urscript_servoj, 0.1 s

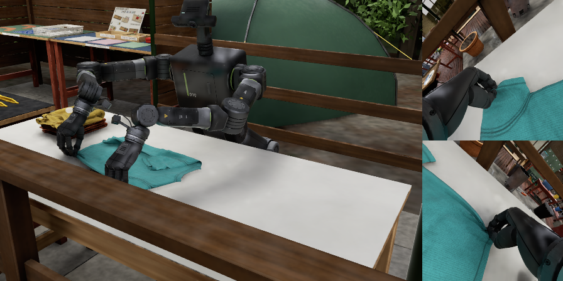R joints 103 37 -89 89 58 -68 58, 664 -163 14, 1 0 -100, 100 0 1, 0, tips 18 50 119, 24 56 124, 4 57 124, -13 54 121, -27 56 110. L joints 95 19 -68 55 51 -68 36, 764 149 14, 1 0 -100, -100 0 -1, 0, tips 17 -49 119, 23 -59 125, 4 -57 124, -13 -56 122, -28 -57 110. Torso joints 130. Base. Camera 1557 983 600, -78 -51 -36, -55 84 1
servoj([1.8007, 0.6454, -1.5502, 1.5583, 1.0049, -1.1949, 1.0204]) # right
rq_move(255) # right
set_thumb([0.018, 0.050, 0.119]) # right
set_index([0.024, 0.056, 0.124]) # right
set_middle([0.004, 0.057, 0.124]) # right
set_ring([-0.013, 0.054, 0.121]) # right
set_little([-0.027, 0.056, 0.110]) # right
servoj([1.6508, 0.3318, -1.1949, 0.9642, 0.8848, -1.1783, 0.6202]) # left
rq_move(255) # left
set_thumb([0.017, -0.049, 0.119]) # left
set_index([0.023, -0.059, 0.125]) # left
set_middle([0.004, -0.057, 0.124]) # left
set_ring([-0.013, -0.056, 0.122]) # left
set_little([-0.028, -0.057, 0.110]) # left
set_torso([0.130])
set_base([0.000, 0.000, 0.0000])

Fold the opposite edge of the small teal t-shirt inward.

servoj([1.7969, 0.6454, -1.5527, 1.5587, 1.0080, -1.1959, 1.0190]) # right
set_thumb([0.020, 0.070, 0.107]) # right
set_index([0.020, 0.039, 0.116]) # right
set_middle([0.005, 0.047, 0.120]) # right
set_ring([-0.013, 0.052, 0.121]) # right
set_little([-0.027, 0.054, 0.110]) # right
servoj([1.6463, 0.3300, -1.1975, 0.9639, 0.8873, -1.1841, 0.6202]) # left
set_thumb([0.020, -0.069, 0.107]) # left
set_index([0.019, -0.038, 0.116]) # left
set_middle([0.005, -0.049, 0.120]) # left
set_ring([-0.013, -0.053, 0.122]) # left
set_little([-0.028, -0.056, 0.110]) # left
set_base([0.000, 0.000, -0.0002])
